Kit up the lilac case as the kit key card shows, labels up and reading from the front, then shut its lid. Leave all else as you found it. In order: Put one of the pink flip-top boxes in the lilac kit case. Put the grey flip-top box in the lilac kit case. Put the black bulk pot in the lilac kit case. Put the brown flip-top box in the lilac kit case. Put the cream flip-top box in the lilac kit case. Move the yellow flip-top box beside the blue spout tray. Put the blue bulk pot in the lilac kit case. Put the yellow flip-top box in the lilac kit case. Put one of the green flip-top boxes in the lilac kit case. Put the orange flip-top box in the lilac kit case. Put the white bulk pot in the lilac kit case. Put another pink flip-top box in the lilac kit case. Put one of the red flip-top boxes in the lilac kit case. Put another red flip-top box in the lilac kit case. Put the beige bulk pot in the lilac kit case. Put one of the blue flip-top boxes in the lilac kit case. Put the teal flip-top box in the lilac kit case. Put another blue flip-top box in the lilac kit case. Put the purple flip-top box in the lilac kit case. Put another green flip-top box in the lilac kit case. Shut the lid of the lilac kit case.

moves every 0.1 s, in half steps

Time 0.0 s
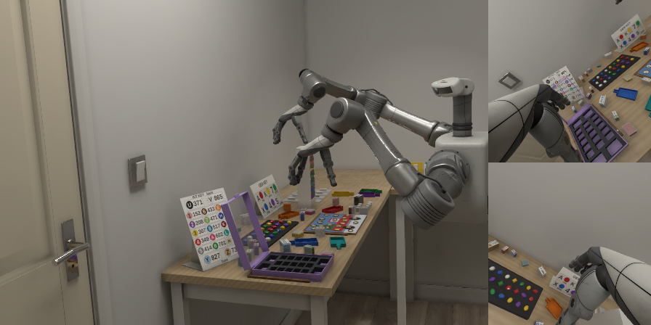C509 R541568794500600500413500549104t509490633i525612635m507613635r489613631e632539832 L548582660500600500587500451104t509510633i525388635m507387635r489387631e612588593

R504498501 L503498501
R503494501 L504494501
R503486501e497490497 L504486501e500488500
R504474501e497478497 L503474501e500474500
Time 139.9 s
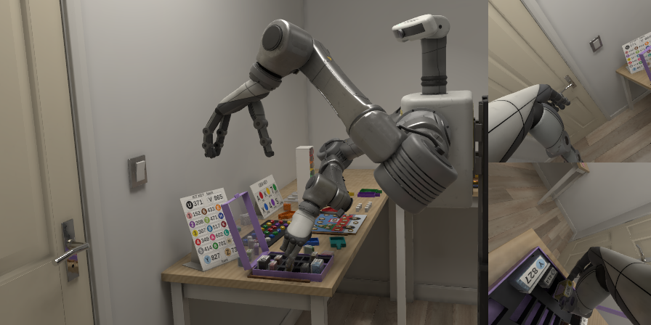C509 R527640649466590528459512410018t515527634i517573635m507548568r489547560e577577742 L497538531500600500593500463104t509510633i525388635m507387635r489387631e568544473

R504500494499500498500t501512497
R502500499495500497500t501512497
R499504504489500491500t501513497
R496508512480500485500t501513497
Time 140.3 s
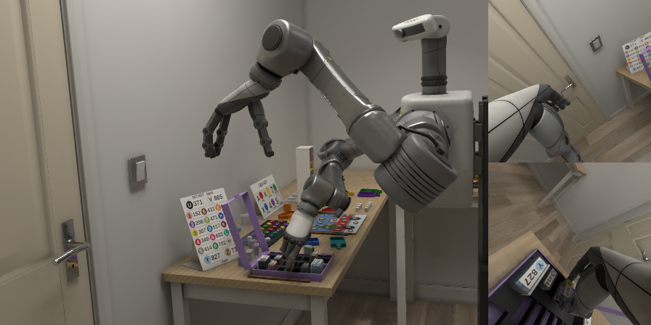C509 R527641649470593523460509409018t515526634i517572635m507548568r489547560e578576742 L497538531500600500593500463104t509510633i525388635m507387635r489387631e568544473

R492508515475500483500t501513497
R492510515475500481500t501513497
R496508512480500485500t501513497
R498502507490500495500t501513497
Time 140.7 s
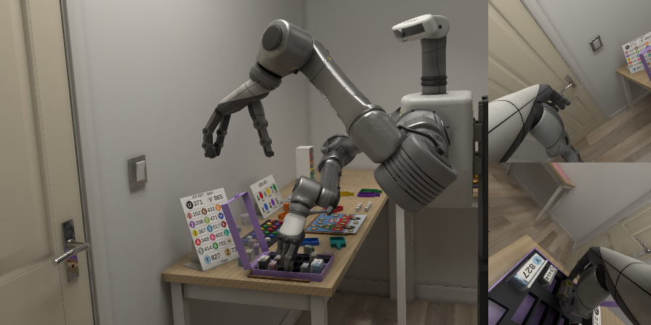C509 R526643651481598508460500408018t515527634i517573635m507548568r489547560e581573747 L497538531500600500593500463104t509510633i525388635m507387635r489387631e568544473

Rt501513497
Rt501513497
Rt501513497
Rt500506499i500494499
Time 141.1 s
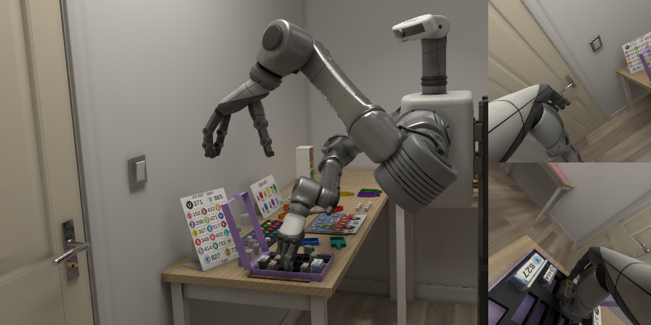C509 R526643651481598507460499408018t515527634i517573635m507548568r489547560e582573747 L497538531500600500593500463104t509510633i525388635m507387635r489387631e568544473

R503496501t500499500i500499500
Ri500501500
hold
Rt500499500i500501500
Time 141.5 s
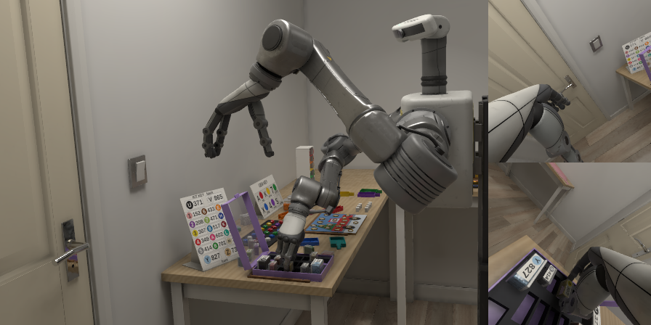C509 R526643651481598507460499408020t514525634i517575635m507548568r489547560e582573747 L497538531500600500593500463104t509510633i525388635m507387635r489387631e568544473

R503496501i500501500
R503492501t500498500i501502500
R503486501
R503476501t500499500i500502500m500499503r500499503
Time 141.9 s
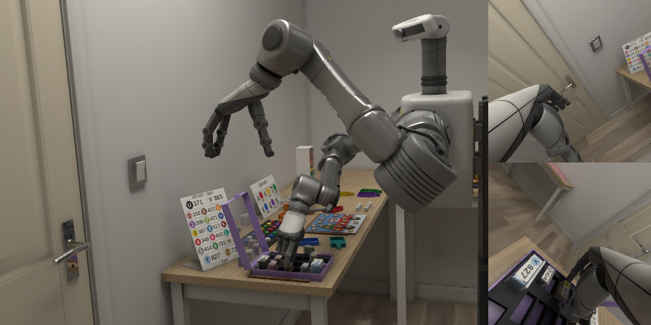C509 R526641651480598508460499408023t514523634i517577635m507548568r489547560e582572748 L497538531500600500593500463104t509510633i525388635m507387635r489387631e568544473

R503466501m500499506r500498506e486466502
R505460509503492495500i499501500m499500507r500497507e477434506
R509460522508478487500m499500507r500498507e461388502
R519470538514464479500m500500506r500499505e454354496
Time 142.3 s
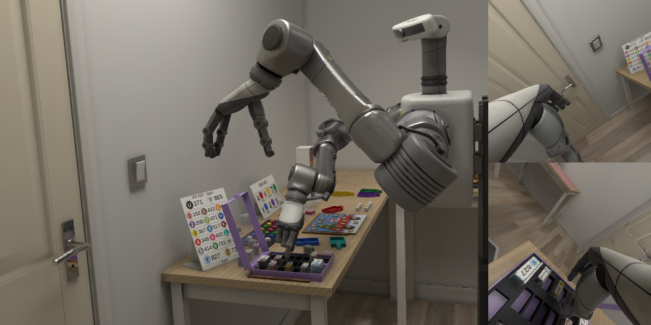C509 R526634653484598509467503406023t514523634i517578635m507548575r489544568e577558749 L497538531500600500593500463104t509510633i525388635m507387635r489387631e568544473

R529486551515456476500i500501500m500499504
R539498561514450479500m500500502
R545502567511448484500m500500502r500500501e477394474
R548502570508446487500e498436492
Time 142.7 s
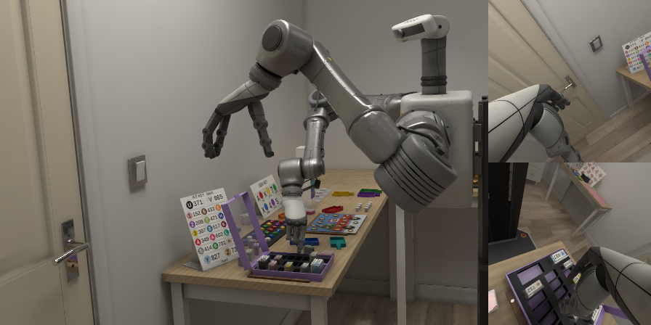C509 R535633667493599515508516402024t514523634i517579635m507547580r489544571e571531746 L497539531500600500593500463104t509510633i525388635m507387635r489387631e568544473

R553502573504444488500
R552502576498442488500
R546502575492444488500
R533500569488450489500
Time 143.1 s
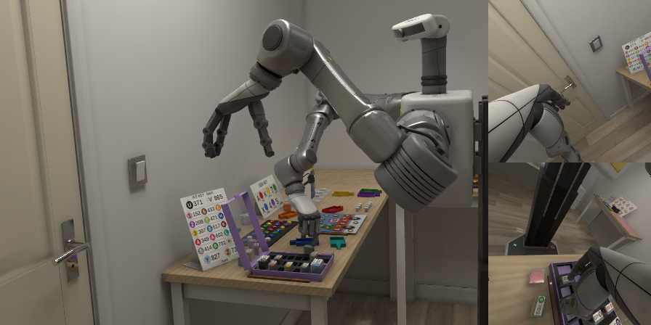C509 R545633683495599509547511412024t514523634i517579635m507547580r489544571e578530751 L497538531500600500593500463104t509510633i525388635m507387635r489387631e568544473

R521502563486458490500
R510508549489468491500
R501518535491476492500e495526497
R496520520496486493500
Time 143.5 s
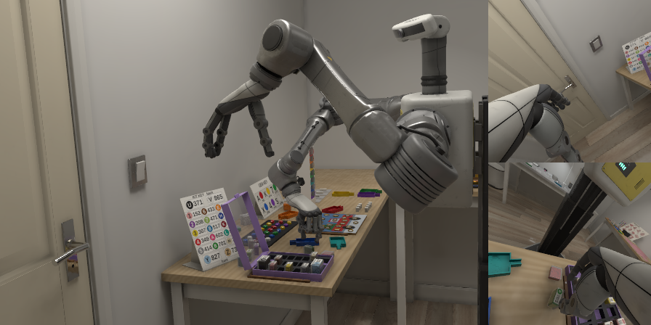C509 R546635691499600500565500424024t514523634i517579635m507547580r489544571e582535755 L497538531500600500593500463104t509510633i525388635m507387635r489387631e568544473

R499510509499494496500
hold
hold
hold
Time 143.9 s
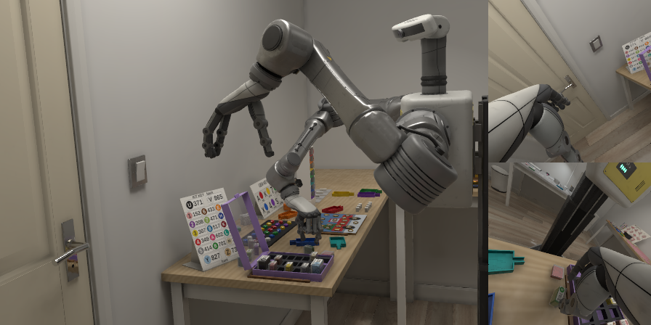C509 R546636692500600500566500425024t514523634i517579635m507547580r489544571e581537754 L497538531500600500593500463104t509510633i525388635m507387635r489387631e568544473

hold
R499512503t500497500i500502500
R497524503500502500500t499496500i499503500
R499528503i500503500
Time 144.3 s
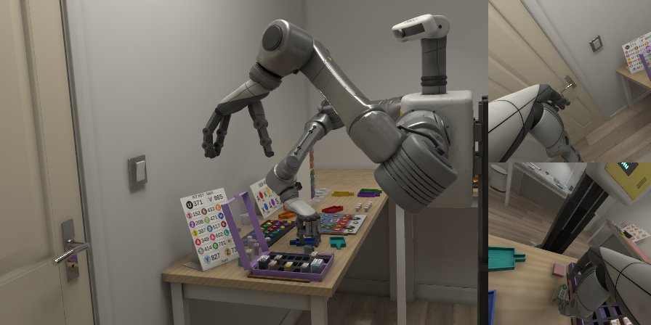C509 R545640692501600500566500425027t514520634i516581635m507547580r489544571e580539754 L497538531500600500593500463104t509510633i525388635m507387635r489387631e568544473

R501526502
R503520501501500502500i500501500
R504512501
R503504501
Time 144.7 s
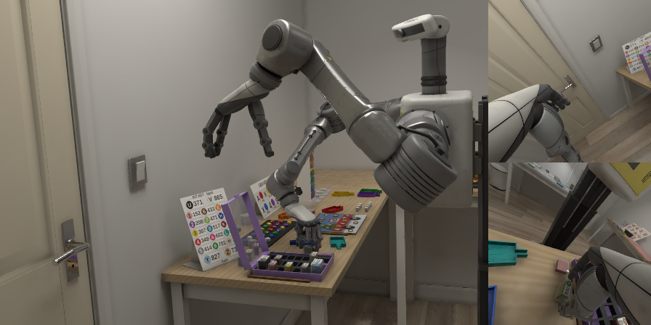C509 R545644692500600500566500425029t513519634i516582635m507547580r489544571e580542753 L497538531500600500593500463104t509510633i525388635m507387635r489387631e568544473

hold
R502500499
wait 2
R503498501
Rt500503500i500496500
Rt501504500i500495500
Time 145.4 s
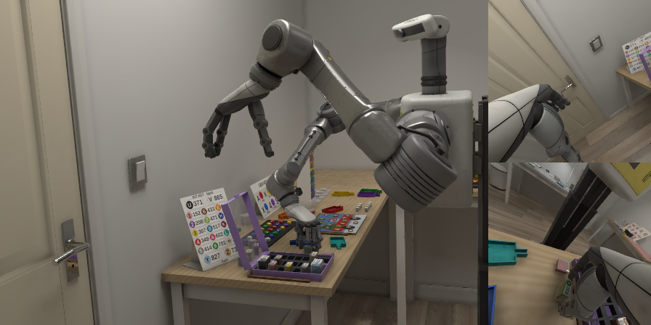C509 R545644692500600500566500425029t514520634i516582635m507547580r489544571e580542753 L497538531500600500593500463104t509510633i525388635m507387635r489387631e568544473

Rt501504500i500495500
Rt501504500i500495500
Ri500495500
Rt501503500
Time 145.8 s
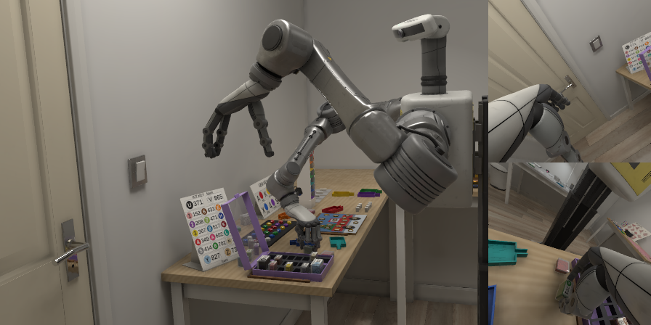C509 R545644692500600500566500425021t514524634i516575636m507547580r489544571e580542753 L497538531500600500593500463104t509510633i525388635m507387635r489387631e568544473

Rt501503500i500497500
Rt500499500i500499500
Rt500503500i500494499m500500499r500500499
Rt500508498i501489497m500500497r500500497
Rt501513497i502487496m500500496
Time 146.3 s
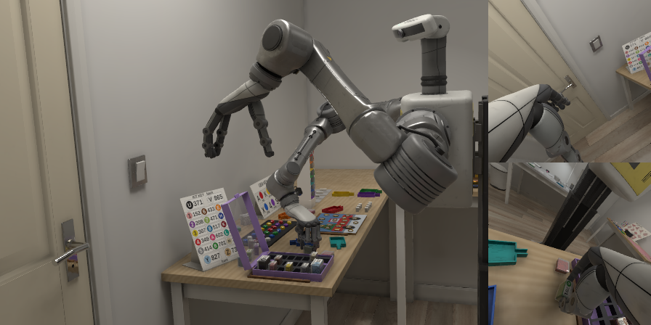C509 R545644692500600500566500425018t514525634i516572635m507547578r489544570e580542753 L497538531500600500593500463104t509510633i525388635m507387635r489387631e568544473

Rt501513497i502489497r500500497
R503494501t501514497i501489497m500500497r500500497
R503486501t501513497m500500497r500500497
R503476501t501513497m500500497r500500497e501482502
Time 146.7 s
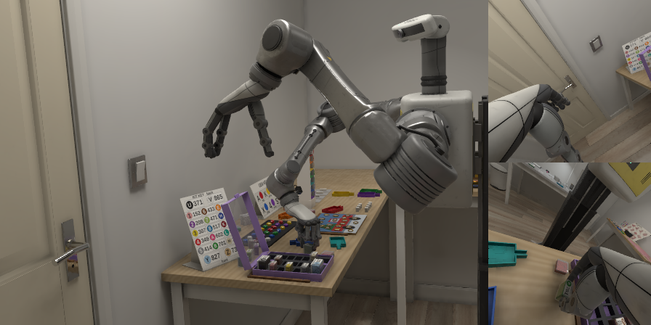C509 R545642692500600500566500425018t515526634i516572635m507547574r489544566e580541753 L497538531500600500593500463104t509510633i525388635m507387635r489387631e568544473

R503466501t501513497m500500497r500501497e499476504
R503470501t501513498m500500497r500501497e501482502
R502484499t501513498m500500497r500501497
Rt501513497m500500497r500501497
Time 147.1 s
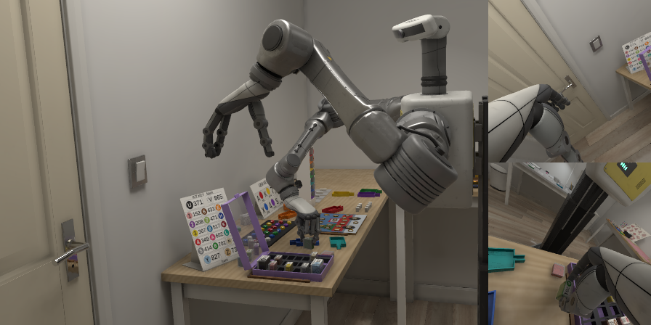C509 R545637692500600500566500425018t515526634i516572635m507547571r489545562e581537754 L497538531500600500593500463104t509510633i525388635m507387635r489387631e568544473

R503498501t501513497m500501497
Rt501513497r500501499
Rt500513497i502488497r500501499
R502496499500502500500t500513497m500501499
R499478492504510501500t500513497
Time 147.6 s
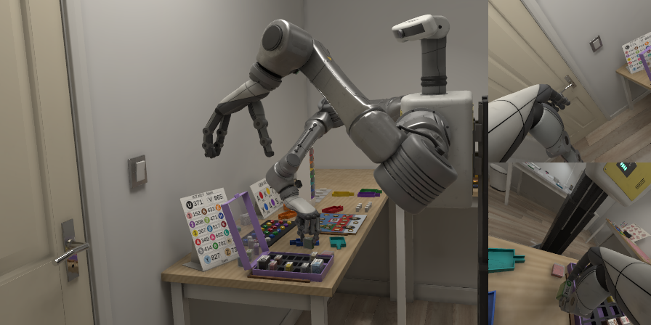C509 R545637692500600500565500424018t515526634i516572635m507548568r489546560e581537754 L497538531500600500593500463104t509510633i525388635m507387635r489387631e568544473

R498462482509520503500t500513497
R493464466513534506500t500513497
R488474451515548508500t500513497e484456484
R484484440516556510500t500513497e475454476
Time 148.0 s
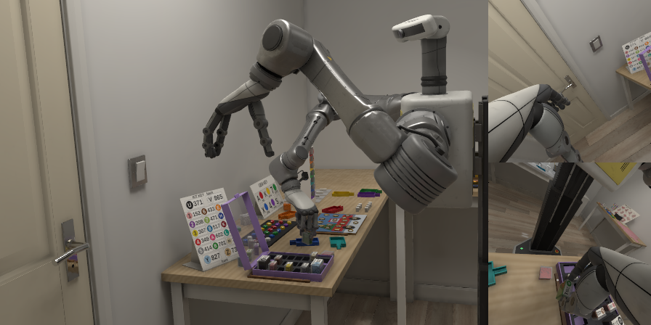C509 R543630686498599510545510411018t515526634i516572635m507549568r489546560e580529753 L497538531500600500593500463104t509510633i525388635m507387635r489387631e568544473

R483490436512558511500t500513497e471450470
R489492434506558513500t500513497e474460471
R496490436501554515500t500513497e491496490
R504490436497552518500t500513497e513554521
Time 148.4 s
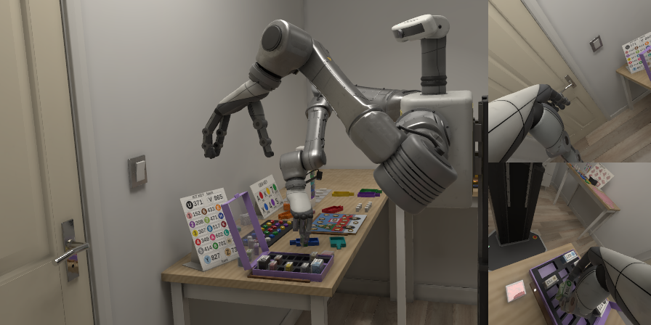C509 R540629674497598519509519402018t515526634i516572635m507549568r489546560e575522747 L497539531500600500593500463104t509510633i525388635m507387635r489387631e568544473

R510492440496550520500t500513497e530608539
R514492447495546523500t500513497e531626532
R514496453495542525500t500513497e525620519
R513506464496532520500t500513497e520604508
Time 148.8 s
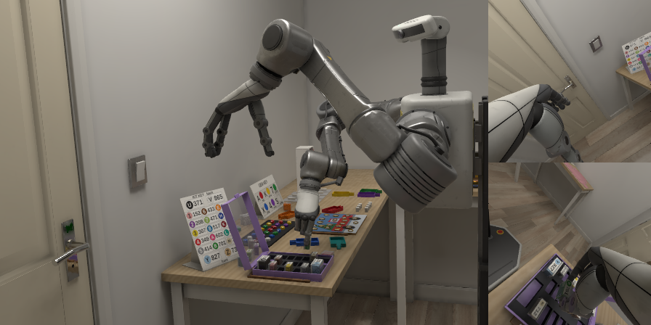C509 R542627661489597520469515406018t515526634i516572635m507549568r489546560e580544753 L497538531500600500593500463104t509510633i525388635m507387635r489387631e568544473

R511518477496520514500t500513497
R510518491499510509500t500513497
Rt500513497
R503502501t500513497
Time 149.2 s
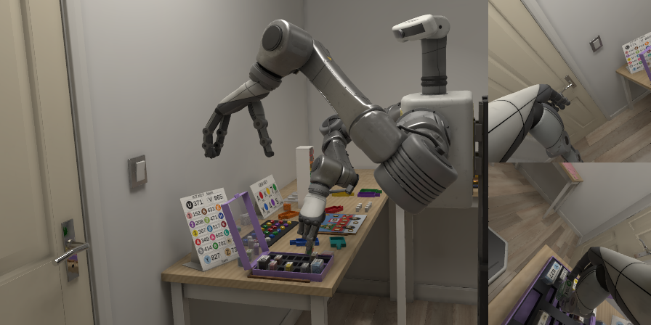C509 R543630657484597520459512410018t515526634i516572635m507549568r489546560e582556753 L497538531500600500593500463104t509510633i525388635m507387635r489387631e568544473

Rt500513497
Rt500513497
Rt500513497
R503504501t500513497
R503518501t500513497
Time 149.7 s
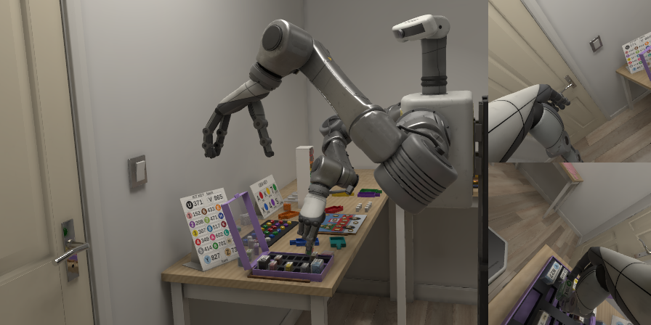C509 R543631657484597520459512409018t515526634i516572635m507549568r489546560e582557753 L497538531500600500593500463104t509510633i525388635m507387635r489387631e568544473

R501530502t500513497
R501532502t500513497
R503528503t500513497
R503520503t500513497
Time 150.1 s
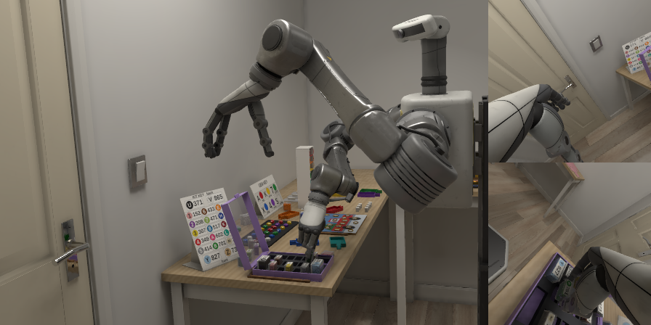C509 R543637658484597520459512409018t515526634i516572635m507549568r489546560e583562752 L497538531500600500593500463104t509510633i525388635m507387635r489387631e568544473

R501514502t500513497
R500508500t500513497
R504504499t499513497
R507502496t499513497
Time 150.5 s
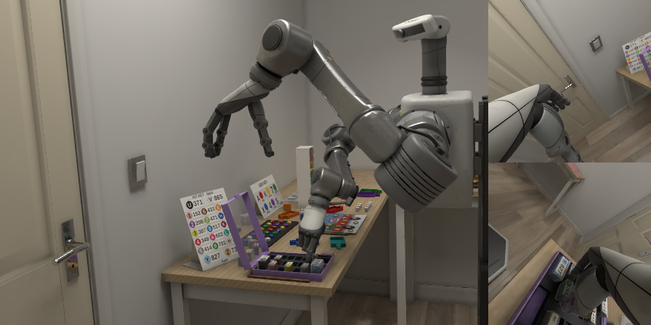C509 R542640658484597520459512409018t515526634i516572635m507549568r489546560e583564752 L497538531500600500593500463104t509510633i525388635m507387635r489387631e568544473

R506500494498500501500t499513497
R503500497495500497500t499513497
R501504502491500492500t499513497
R496508508485500486500t499513497i502489498
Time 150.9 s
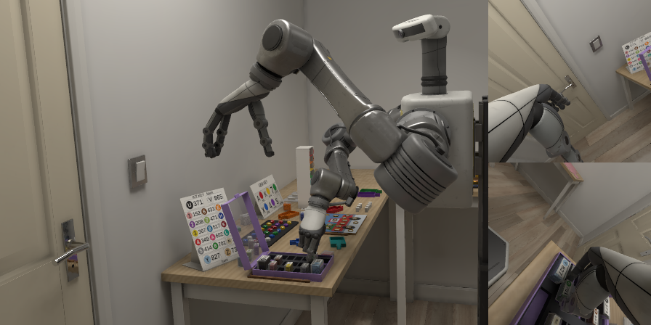C509 R543640657485597518459511409019t514526634i516572635m507549568r489546560e584564752 L497538531500600500593500463104t509510633i525388635m507387635r489387631e568544473

R493510511479500482500t499513497
R490512514477500480500t500514497
R492510513480500483500t499514497
Rt499514497
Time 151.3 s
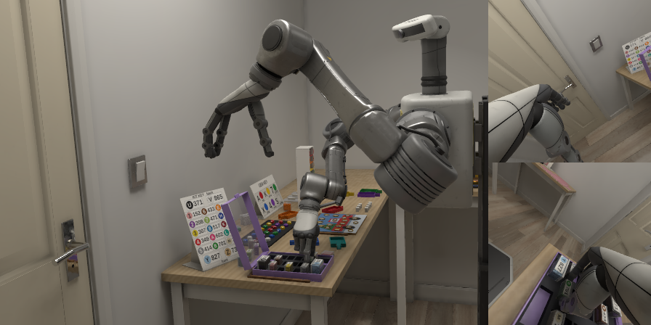C509 R541643659499600502460502408018t515526634i517572636m507549568r489546560e585558755 L497538531500600500593500463104t509510633i525388635m507387635r489387631e568544473

Rt499513497i501488497
Rt499513497
Rt499513497
Rt499508498i501492498
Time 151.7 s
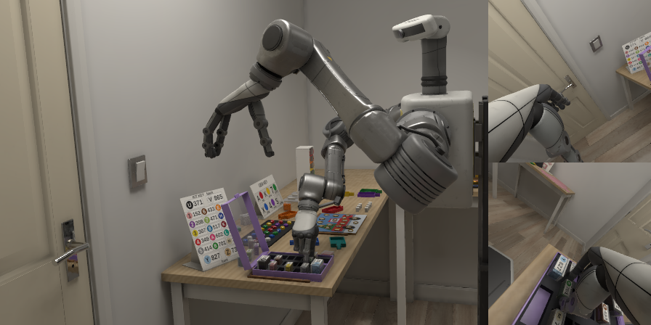C509 R541643659500600501460501408018t515526634i516572636m507549568r489546560e585558755 L497538531500600500593500463104t509510633i525388635m507387635r489387631e568544473

R503498501t500502500i501498500
R503496501t500499500i500501500
Ri500501500
Rt500499500i500501500
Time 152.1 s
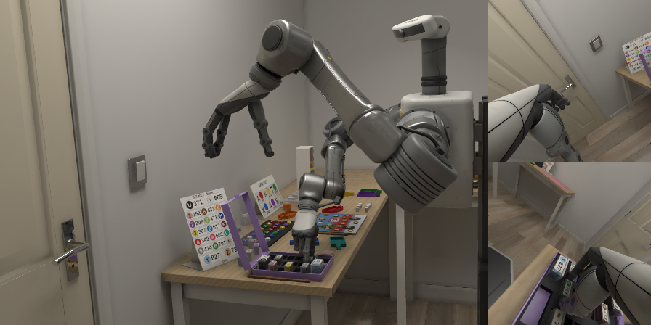C509 R541643659500600501460501408021t514524634i516574636m507549568r489546560e585558755 L497538531500600500593500463104t509510633i525388635m507387635r489387631e568544473

R503498501i500501500
R503494501t499497500i500503500
R503488501
R503480501t500498500i500504500m500499503r500499503
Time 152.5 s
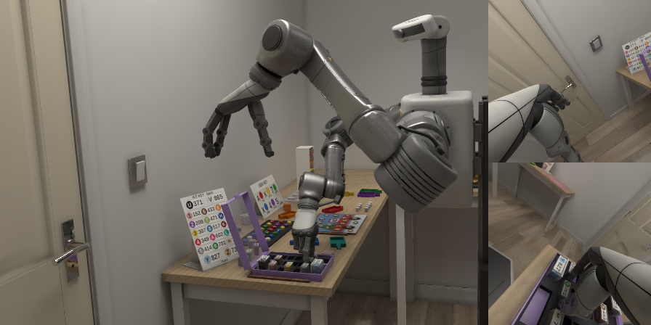C509 R541642659500600501460501408023t514523634i516576636m507549568r489546560e585557755 L497538531500600500593500463104t509510633i525388635m507387635r489387631e568544473

R502466499t500501500i500502500m500499506r500498506
R498450507m500499506r500497507e490442503
R488428527497498499500t500501500m500500507r500498507e497402509
R480420547497498497500m500500506r500499505e502376508 Le500496500
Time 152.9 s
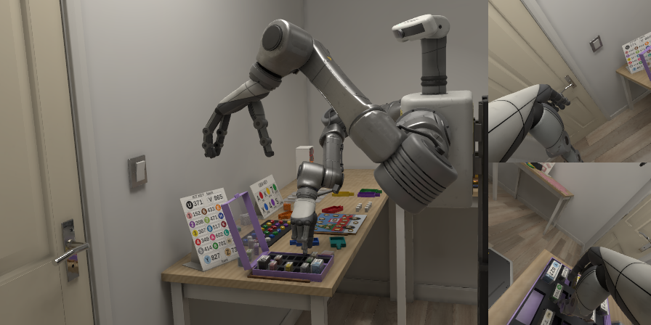C509 R540631661500600500461500408024t514523634i516579636m507548574r489543567e585545757 L497538531500600500593500463104t509510633i525388635m507387635r489387631e568544473

R471436566496500495500m500499505r500500504
R465458581496500495500m499499503
R461474586496500495500e498394482
R464482583m500500501e515458501
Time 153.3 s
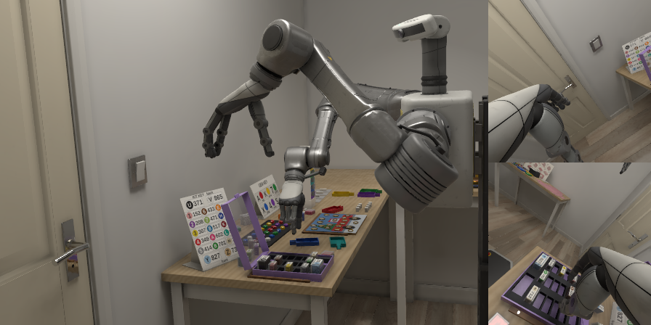C509 R534622675503600497461499408024t514523634i517579636m507547579r489543571e586519756 L497538531500600500593500463104t509510633i525388635m507387635r489387631e569544473

R471488579498498494500
R471492592496498493500
R469494609494498494500
R470498619494498496500
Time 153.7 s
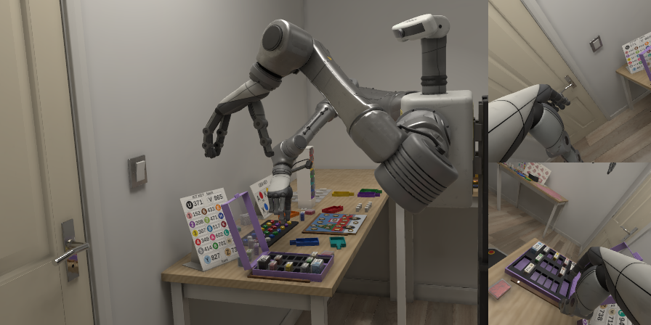C509 R526619696507600493462497408024t514523634i517579636m507547580r489543571e595526762 L497538531500600500593500463104t509510633i525388635m507387635r489387631e569544473

R472502621496498495500e521540514
R477504621496498495500e506534506
R479504623496498495500e501532502
R486506625497498497500e498534501
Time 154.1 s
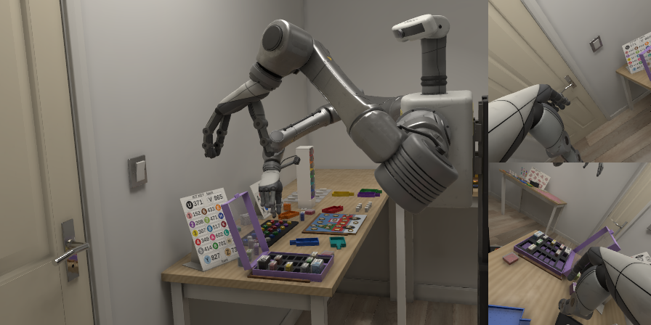C509 R520620722510599489463494407024t514523634i517579636m507547580r489543571e599534764 L497538531500600500593500463104t509510633i525388635m507387635r489387631e569544473

R491508625497498499500e491534499
R497508625e488530496
R503510625501498502500e485530492
R511512625503498503500e482530491
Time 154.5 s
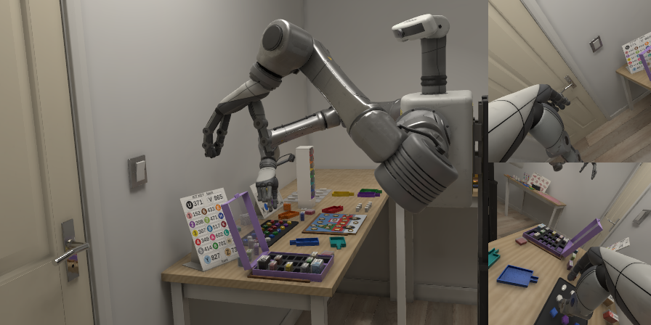C509 R519621746510599487464491407024t514523634i517579636m507547580r489543571e598541764 L497538531500600500593500463104t509510633i525388635m507387635r489387631e569544473

R519512622504496507500e482532491
R529514619506496511500e485528492
R539514618508498512500
R548516613510498518500
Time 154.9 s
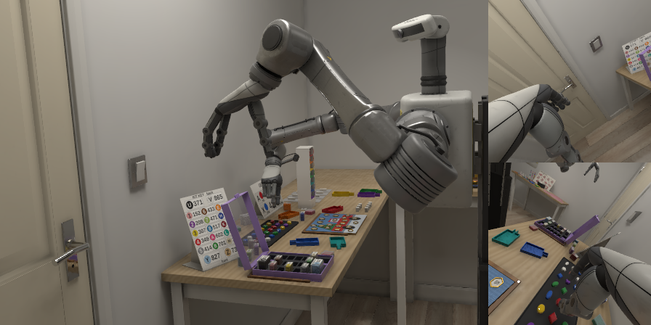C509 R524624775503599489467490406024t514523634i517579636m507547580r489543571e597546763 L497538531500600500593500463104t509510633i525388635m507387635r489387631e569544473

R560520607514498523500
R575522600516498530500e563508526
R585524586518498534500e590500531
R585526567518498536500e602496530
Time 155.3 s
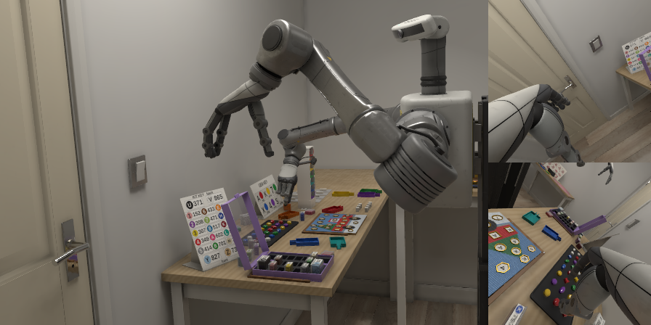C509 R538629796482598499470493405024t514523634i517579636m507547580r489543571e610549768 L497538531500600500593500462104t509510633i525388635m507387635r489387631e569544473

R581528547518498534500e600500524
R564530529515498527500e584506512
R545530515511500520500e559522508
R523522505506500511500
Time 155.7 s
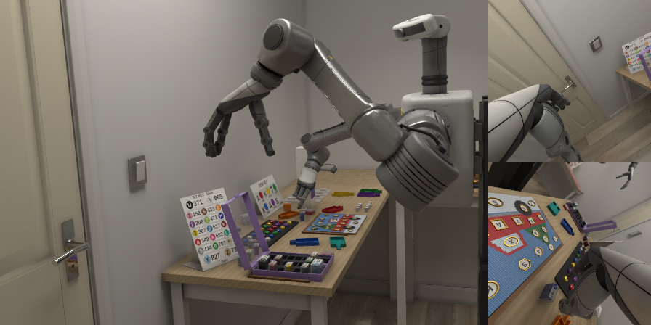C509 R551635804462592509472498404024t514523634i517579636m507547580r489543571e629550772 L497538531500600500593500463104t509510633i525388635m507387635r489387631e569544473

hold
R502500499
hold
hold
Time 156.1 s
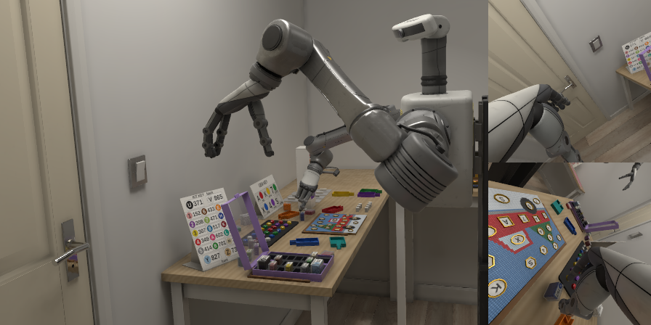C509 R552637804461591510472498404024t514523634i517579636m507547580r489543571e631551772 L497538531500600500593500463104t509510633i525388635m507387635r489387631e569544473

hold
R501496497
R501496496
hold
hold
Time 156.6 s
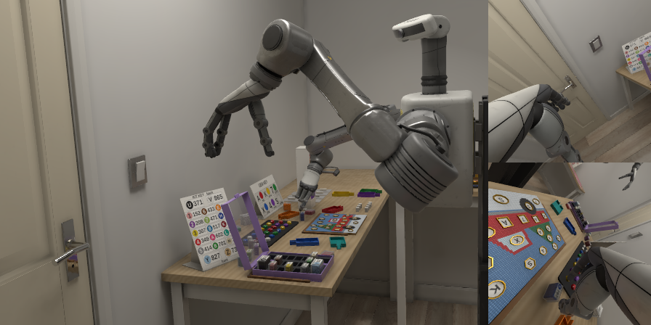C509 R552636804461591510472498404024t514523634i517579636m507547580r489543571e631550772 L497538531500600500593500463104t509510633i525388635m507387635r489387631e569544473

R500474500506512498500
R498448501513526496500t500496500i500504500
R498434507519540494500
R495438516523548493500
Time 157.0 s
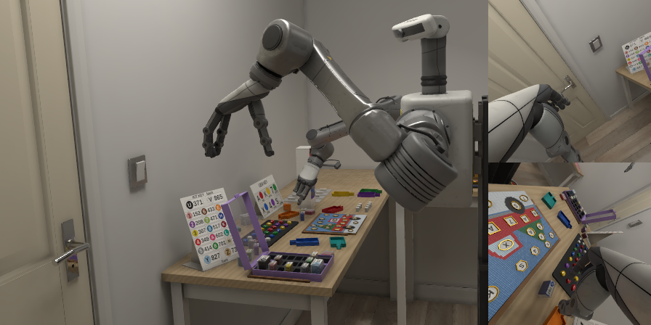C509 R552630805465591521460505409026t514521634i517581636m507547580r489543571e639540773 L497538531500600500593500463104t509510633i525388635m507387635r489387631e569544473

R488450529522554491500
R485464539518558492500
R482480548513560496500e486466496
R482490554513560500500e475482500
